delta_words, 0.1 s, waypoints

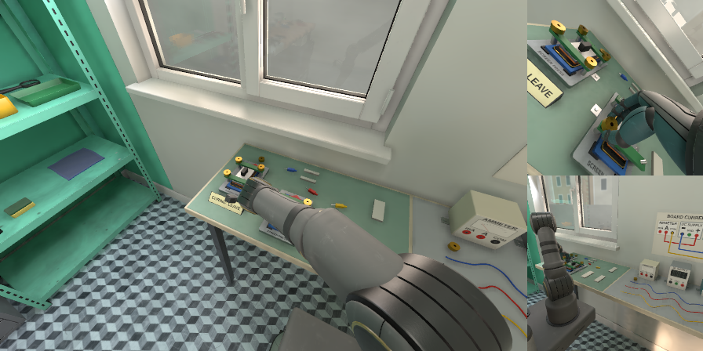R 18 534 379, -1 100 -1, 44 1 90, 18, tips 11 24 104, 18 55 106, 3 53 105. Base. Head 26 45. Camera 593, 0 71 70, 100 0 0

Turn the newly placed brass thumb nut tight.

R left 1 up 1 cw 49 tipright 1 close 15t504519494i499486495m501496498 E499500
